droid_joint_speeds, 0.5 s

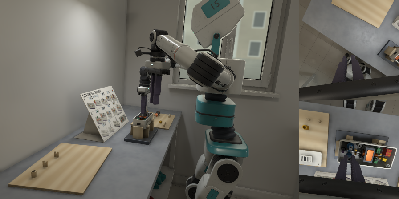R joints 102 28 -109 97 -81 76 -111, 461 -106 142, 0 1 -100, 5 100 1, 12. L joints 116 76 -87 126 -67 109 95, 318 320 308, 1 0 -100, 65 -76 0, 15. Torso joints 374. Base. Camera 167 1175 486, 19 -96 -20, -98 -21 6

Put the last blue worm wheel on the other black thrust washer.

[0.00, 0.00, 0.00, 0.00, 0.00, 0.00, 0.00, 0.79, 0.00, 0.00, 0.00, 0.00, 0.00, 0.00, 0.00, 0.88, 0.000, 0.000, 0.000, 0.000]
